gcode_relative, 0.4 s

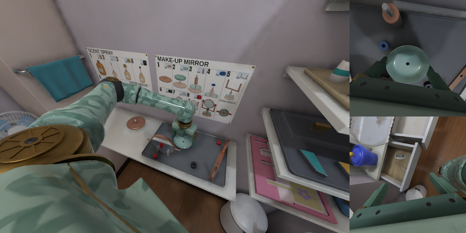R 262 -272 953, -4 -54 -84, -75 57 -33, 110. L 429 283 950, 1 0 -100, 23 -97 1, 101. Base. Head 42 41. Camera 106 56 1457, 56 51 -65, 67 -74 0

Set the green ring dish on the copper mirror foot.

T2 G91 G1 X-15.5 Y86.8 Z9.3 A0.0 B0.0 C0.0 S91.0
